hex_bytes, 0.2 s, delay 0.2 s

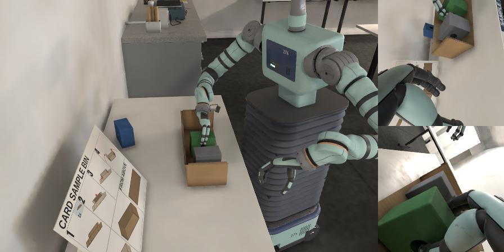R 49 712 1022, -21 92 -32, 13 -30 -95, 51, tips 14 10 105, 17 75 105, 4 73 106. L 244 619 651, -33 91 -27, 75 8 -65, 50, tips 13 -8 104, 18 -70 105, 3 -71 105. Base. Camera 1511, 0 53 85, 100 1 0

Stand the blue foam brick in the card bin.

8078047EC80080080006B7FF72C7F380186E80180089480080080080080080080060B800800800800800800800800800800800800
